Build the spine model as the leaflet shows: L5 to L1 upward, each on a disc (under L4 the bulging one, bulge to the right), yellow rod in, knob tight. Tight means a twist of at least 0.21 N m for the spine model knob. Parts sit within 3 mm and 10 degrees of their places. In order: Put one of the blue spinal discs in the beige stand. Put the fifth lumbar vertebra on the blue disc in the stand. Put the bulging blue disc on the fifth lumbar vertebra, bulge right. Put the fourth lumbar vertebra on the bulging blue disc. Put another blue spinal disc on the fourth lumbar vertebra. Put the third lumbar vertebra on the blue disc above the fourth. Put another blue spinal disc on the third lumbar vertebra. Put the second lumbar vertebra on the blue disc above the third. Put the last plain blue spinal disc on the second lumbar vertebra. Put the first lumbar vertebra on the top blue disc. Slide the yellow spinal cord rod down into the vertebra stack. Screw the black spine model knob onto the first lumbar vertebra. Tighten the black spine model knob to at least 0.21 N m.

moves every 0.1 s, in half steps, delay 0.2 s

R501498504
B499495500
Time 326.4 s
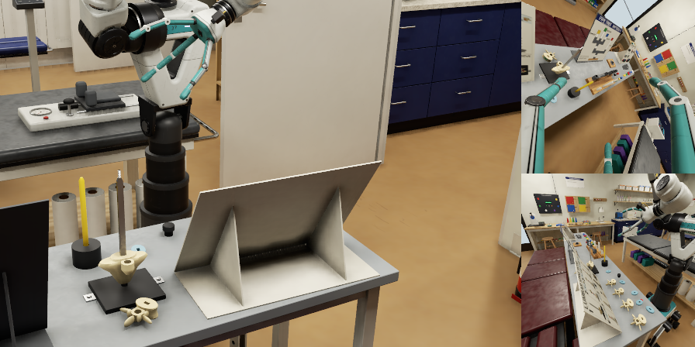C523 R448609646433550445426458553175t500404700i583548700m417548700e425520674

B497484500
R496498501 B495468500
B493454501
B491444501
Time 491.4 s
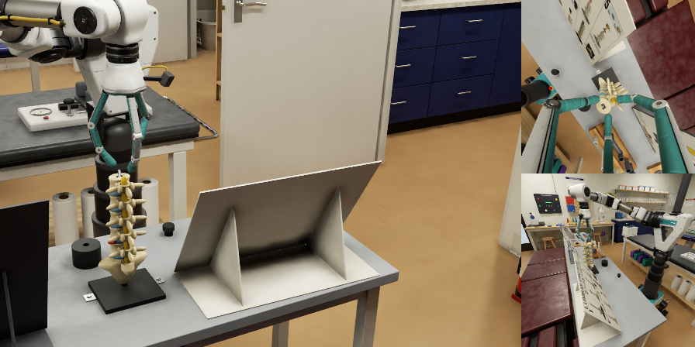C523 R443635576499600499452498412042t500473699i524514699m476514699e361569610

R523562624502464499500e492512497
R521580619503462501500
R521594612502460499500
R518602607502458499500
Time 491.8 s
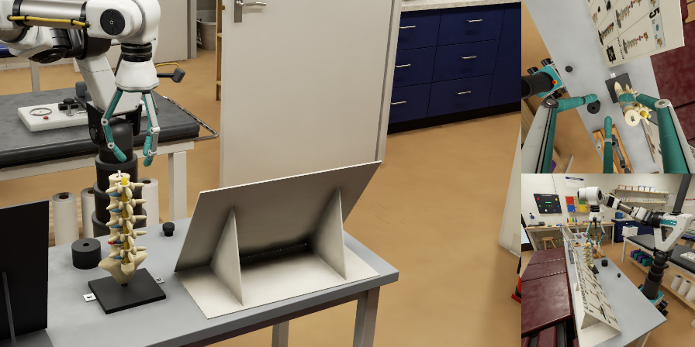C523 R447640595499600498467498406049t500469700i527516700m474516699e360569610

R517608603502456499500
R519608602502456499500e526536485
R519608602502458499500e535536486
R519608602502460499500e544536487
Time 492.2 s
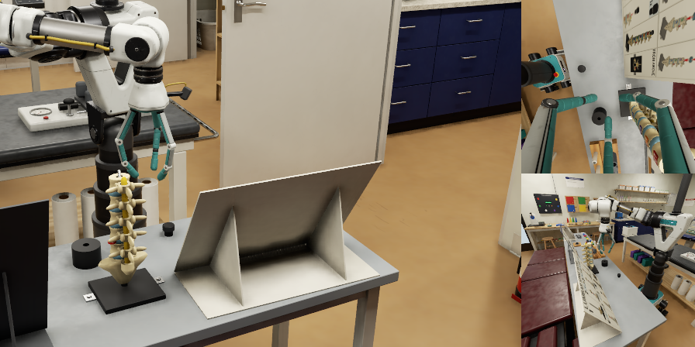C523 R449657611499600498489498401049t500469700i527516700m474516699e361573609

R516608601503462501500e551538487
R517608597502466499500e553538488
R516606590502470499500
R514600580502476499500
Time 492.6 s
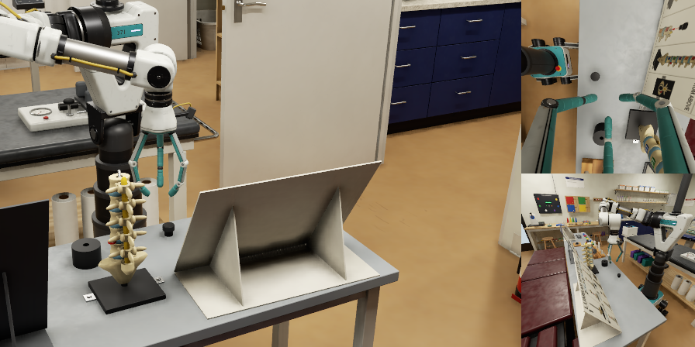C523 R452674626499600499511499401049t500469700i527516700m474516699e369578606

R511586560502484499500
R505568541
R502542523
hold
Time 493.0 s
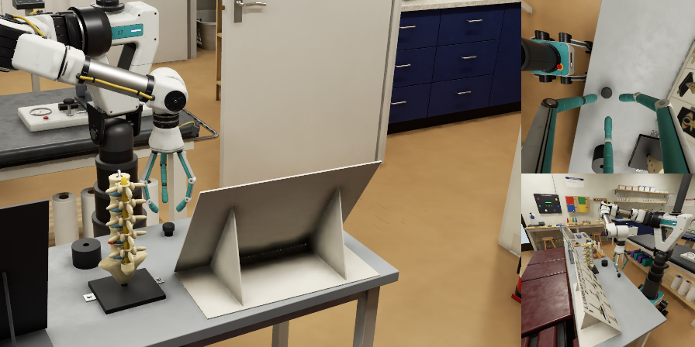C523 R455691639499600500524500403049t500469700i527516700m474516699e380586605

hold
hold
hold
R501516502500484500500
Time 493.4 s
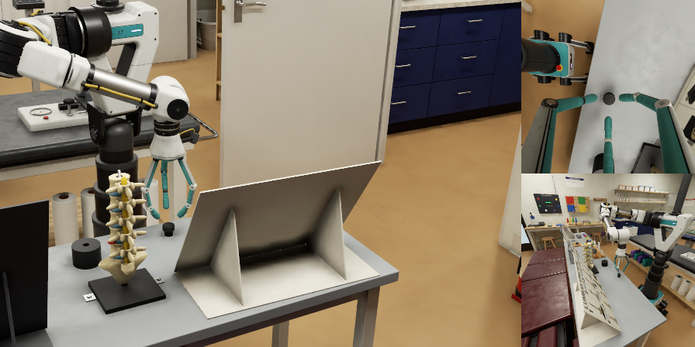C523 R455694640499600500524500403049t500469700i527516700m474516699e381587605

R502532499500470500500
R502546499500458500500
R502546499499458498500
R501540502499470498500e508520499
R501528502
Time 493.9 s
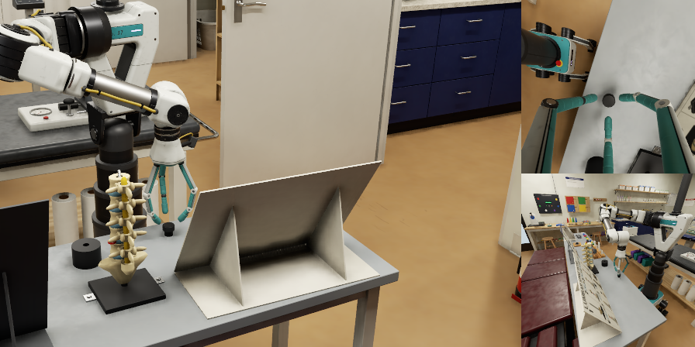C523 R455698639499600500535500406049t500469700i527516700m474516699e382590604

R501518502
R501506502500498500500
hold
hold
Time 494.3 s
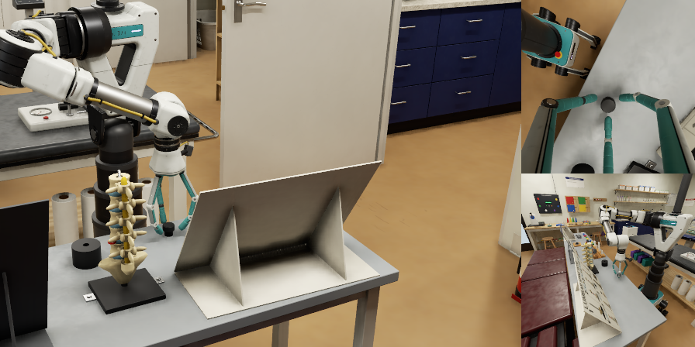C523 R455703639500600500547500412049t500469700i527516700m474516699e383592604

hold
Rt500506500i495497500m504497500
hold
Rt500506500m504497500
Rt500506500i495497500m504498500
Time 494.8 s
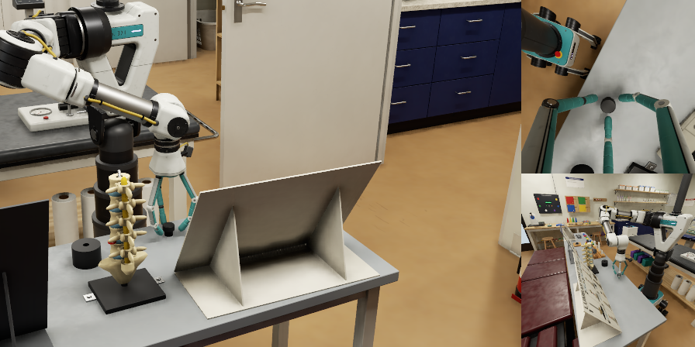C523 R455704639500600500548500412041t500474700i523514700m476514699e383592604

Rt500506500i495497500m504498500
Rt500506500m504498500
Rt500506500i495497500m504498500
Rt500502500i495497500m504498500
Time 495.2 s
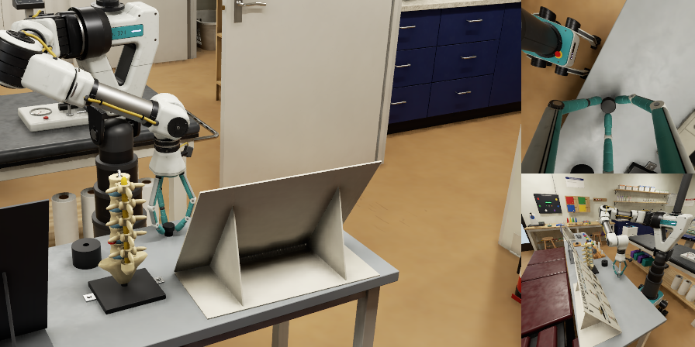C523 R455704639500600500548500412030t500480700i518511700m480511699e383592604

Ri500499500m504497500
Rt500508497i491494496m508495497
Rt500516494i482489492m517490493
hold
R501494504
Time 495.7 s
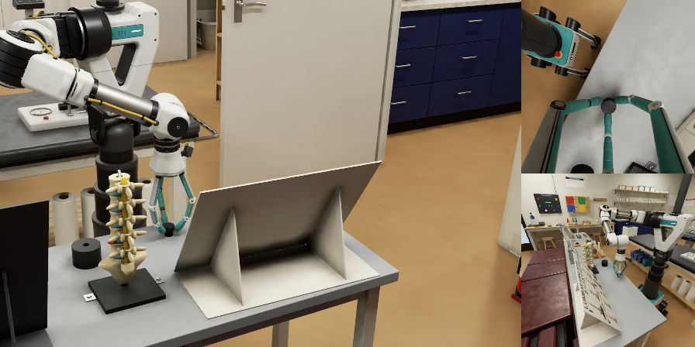C523 R455704639500600500548500412026t500482700i517510700m483510700e383592604

R501484504t500513496
R501466502
R497446497
R494422485500498500500
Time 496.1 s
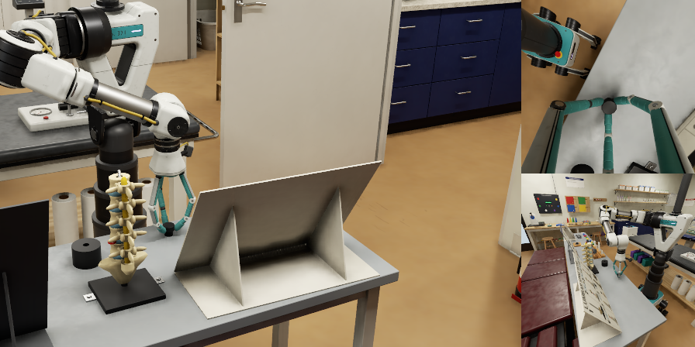C523 R455703639500600500548500412024t500484699i516510699m483510699e383592604

R488400468
R480386450e425452506
R474378433500498500500e416452510
R469378422e415456512
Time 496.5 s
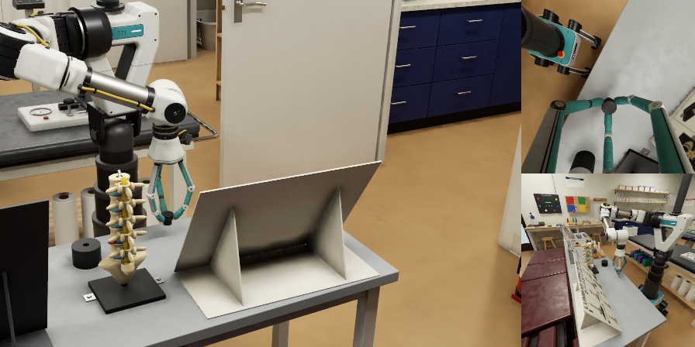C523 R454693637500600500548500412024t500484699i516510699m483510699e379588604

R468378418501496502500
R467378416
R467378416
R467376416498498501500
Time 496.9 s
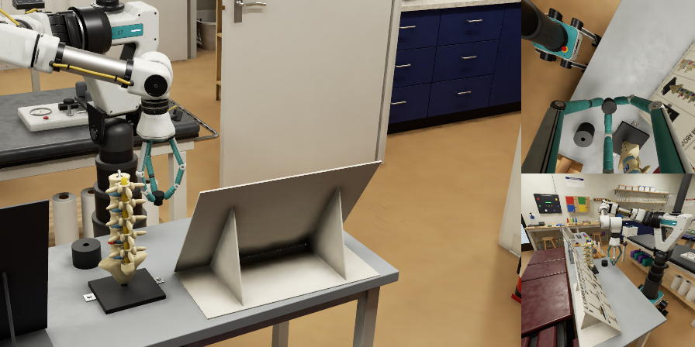C523 R450674625500600500549500413024t500484699i516510699m483510699e366580606

R467376416498496501500e449470518
R467376416
R469378416
R467384412
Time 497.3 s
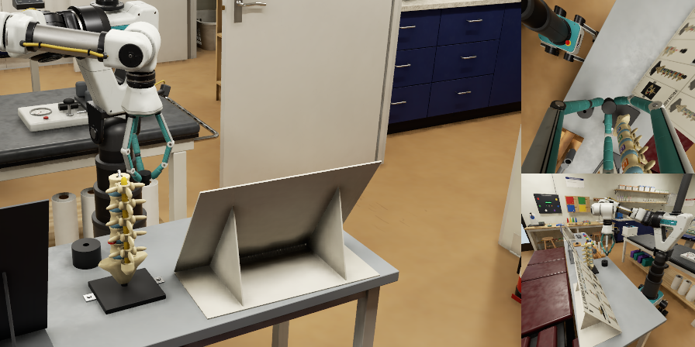C523 R444653610500600500551500414024t500484699i516510699m483510699e355575609

R467398410500498500500i482490493m517490493
R466422413
R469452422e490490506
R477476442e494498502
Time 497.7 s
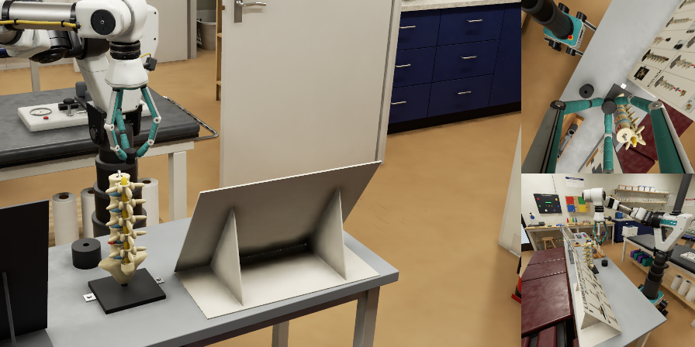C523 R439636596500600501552500414024t500484699i516510699m483510699e351572611

R487490467
hold
hold
R499496503498500501500
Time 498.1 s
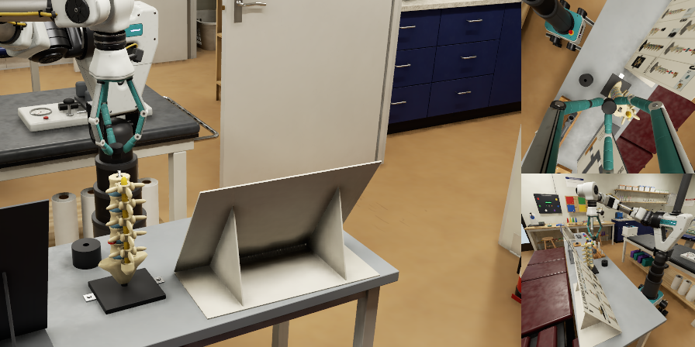C523 R435632586500600501552501415024t500484699i516510699m483510699e351571611

hold
hold
R509498484498484501500
R515500466498468501500
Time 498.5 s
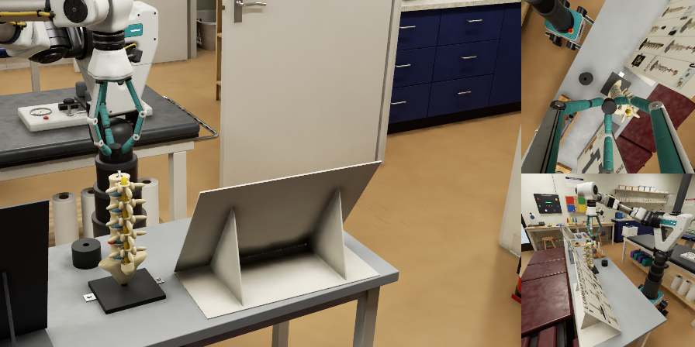C523 R435632586500600500552500415024t500484699i516510699m483510699e351571611

R519500456500456500500
R519502460500452500500
R512502471500450500500
R507504484498452501500
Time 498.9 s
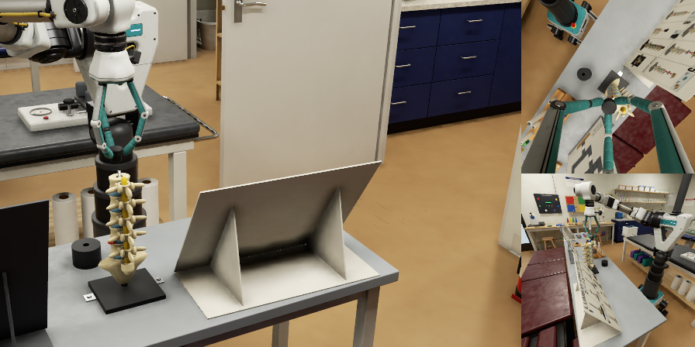C523 R437632582500600500562500422024t500484699i516510699m483510699e353571611

R504506494498464501500
R502508499
R501510502
R501512502
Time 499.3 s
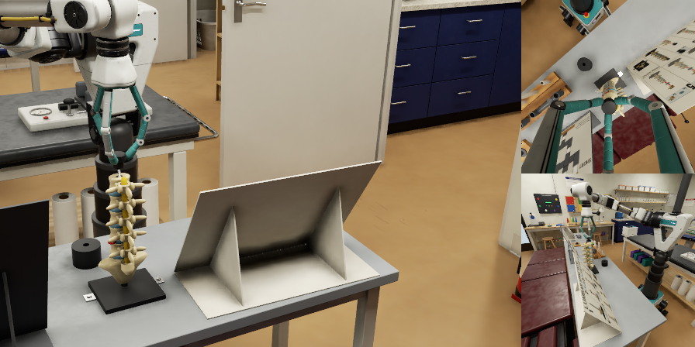C523 R438633578499600500580500440024t500484699i516510699m483510699e356573610

R501512502t500512497i483489493m518490493e496504500
R501510504e498500501
R500508504
R500506504
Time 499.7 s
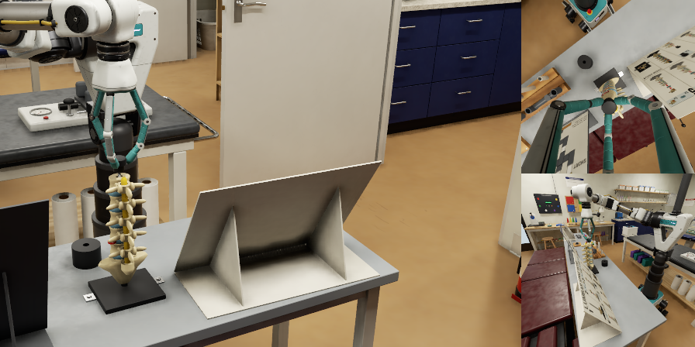C523 R438635577500600500582500443024t500484699i516510699m483510699e356573609

hold
hold
Rt500514496i481489493m518489493
Rt500513496i482490493m517490493
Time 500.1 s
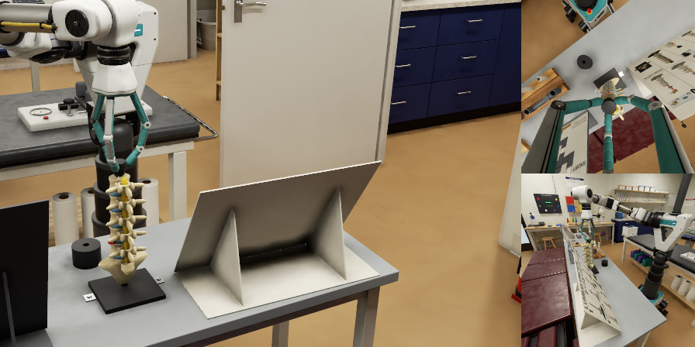C523 R438637577500600500582500443024t500483699i516509699m484510699e356573609

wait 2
R501498504500542500500t500516495i478487491m522487491
R501498504500586500500t500517494i477486490m523486490
R503498503500624500500i476487490
R503498503498638501500e501490504
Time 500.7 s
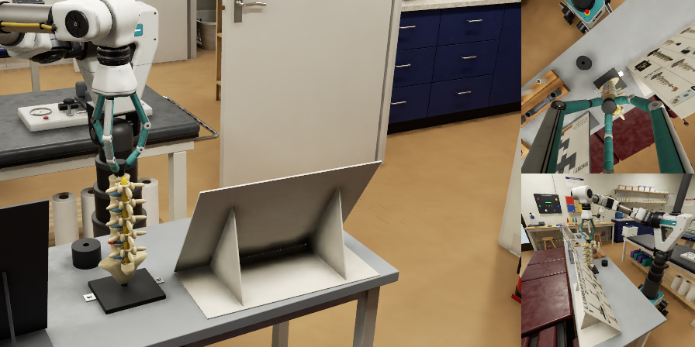C523 R438637578500600500577500436024t500484699i517509699m484510699e356573609

R503498503497644499500
R503498503497644499500
R503498501499646498500e501488504
R503498501499646498500
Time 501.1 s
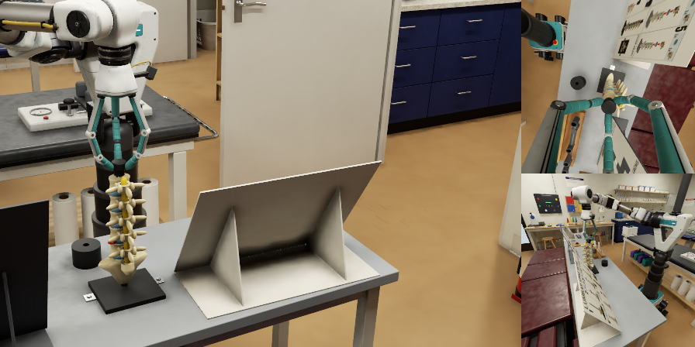C523 R439637578499600500514500401023t500484699i516509699m484510699e356572610

R503498501500646500500
R503498501500646500500t500520493i473487489m525484489
R502498499498646501500t500518494i475488490m523485490e500490504
R502498499498646501500t500517494m522485490
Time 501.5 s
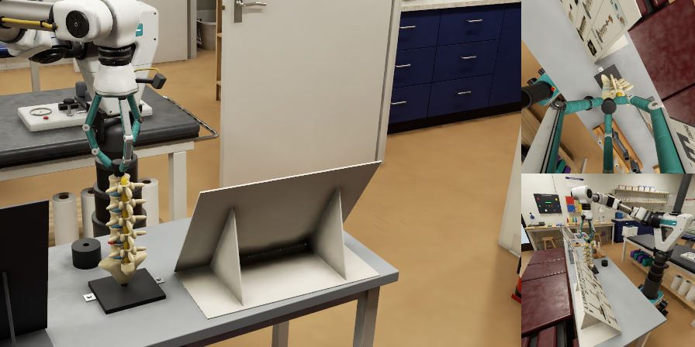C523 R439637578500600500440500420023t500484699i516509699m484510699e356570611

R500498500497646499500i476488490e500484506
R500498500497646499500t500520493i473486489m526484488
R498498501497644499500t500517494i477487490m523486490
R498498501500644500500t500518494i475486490m525485489e499504498
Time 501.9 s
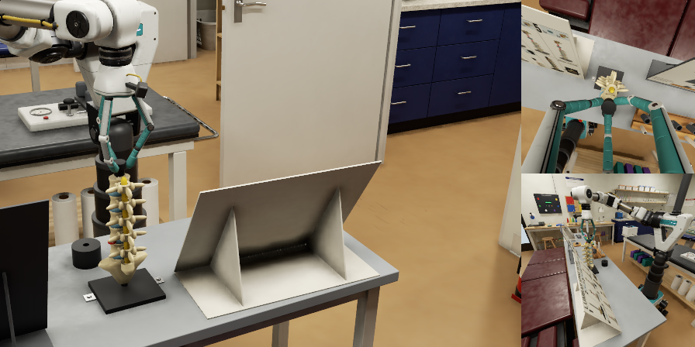C523 R439637577500600500400500496023t500484699i515510699m483509699e357567612

R498498501500646500500t500521493i472484488m528483487
R498498501500646500500t500519494i474486490m526485489
R496498501500646500500t500517494i477488490m523486490
R496498501498646501500t500519493i474486489m527484488e497504499
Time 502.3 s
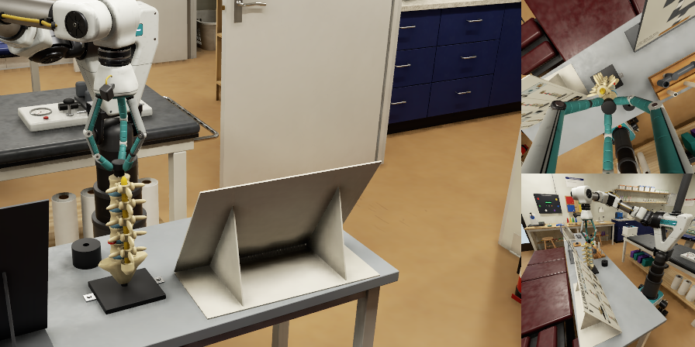C523 R439637577500600500420500560023t500484699i516509699m483510699e357567612

R496498501498646501500t500517494i476487490m524485490
R497498503498646501500m523486490
R497498503499646498500t500519494i474485489m527484488
R497498503499646498500t500522492i470483486m530482486e495508498
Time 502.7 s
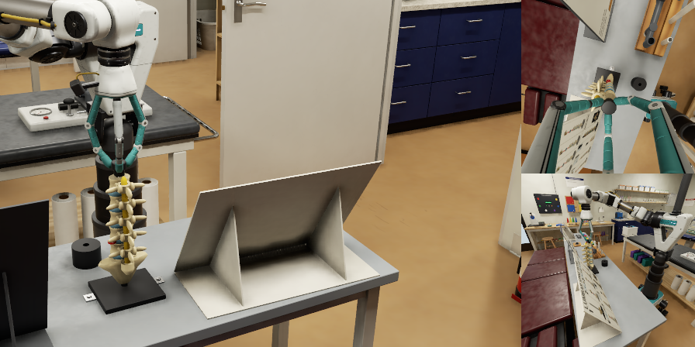C523 R439637577499600500486500599023t500484699i516510699m483510699e357566612

R498498505499646498500t500520493i472485488m527483488
R498498505500644500500t500518494i475486489m525484489
R500498504500644500500t500520493i472484488m528482487
R500498506500646500500t500523492i468483486m531481485
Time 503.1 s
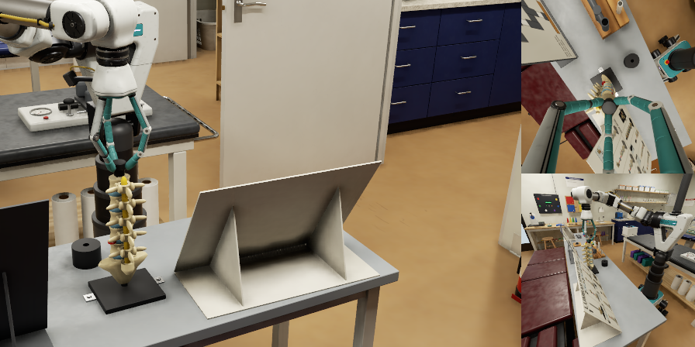C523 R438637577500600500560500580023t500484699i516510699m484510699e356566612

R500498506500646500500t500524491i467482484m532480484
R500498506498638501500t500517495i475487490m524485490
R500498504498602501500t500516495i476488490m523485490
R501498504500560500500
